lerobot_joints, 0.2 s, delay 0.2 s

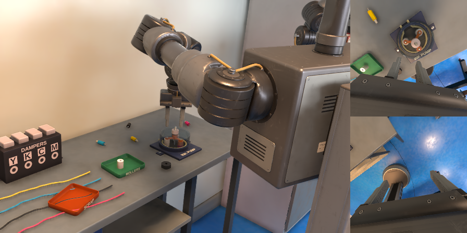R joints -34 143 25 126 -48 21 162, 427 -352 249, 0 0 -100, 0 -100 0, 110. L joints 99 1 -114 69 -71 17 132, 591 60 121, -1 0 -100, -45 -89 0, 38. Torso joints 789. Base. Camera -562 768 700, 79 -49 -38, -50 -86 8
{"right_j1.pos": -33.9, "right_j2.pos": 142.5, "right_j3.pos": 24.9, "right_j4.pos": 126.3, "right_j5.pos": -47.9, "right_j6.pos": 20.9, "right_j7.pos": 161.7, "right_grip.pos": 100, "left_j1.pos": 98.8, "left_j2.pos": 1.0, "left_j3.pos": -114.0, "left_j4.pos": 69.5, "left_j5.pos": -70.7, "left_j6.pos": 16.9, "left_j7.pos": 132.4, "left_grip.pos": 35, "t1.pos": 788.8, "forward.pos": 0.0, "left.pos": 0.0, "turn_left.pos": 0.0}

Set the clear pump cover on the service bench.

{"right_j1.pos": -34.1, "right_j2.pos": 142.7, "right_j3.pos": 25.0, "right_j4.pos": 126.3, "right_j5.pos": -47.8, "right_j6.pos": 20.8, "right_j7.pos": 162.0, "right_grip.pos": 100, "left_j1.pos": 93.9, "left_j2.pos": -9.2, "left_j3.pos": -121.0, "left_j4.pos": 48.2, "left_j5.pos": -68.0, "left_j6.pos": 23.7, "left_j7.pos": 123.9, "left_grip.pos": 35, "t1.pos": 789.5, "forward.pos": 0.0, "left.pos": 0.0, "turn_left.pos": 0.0}
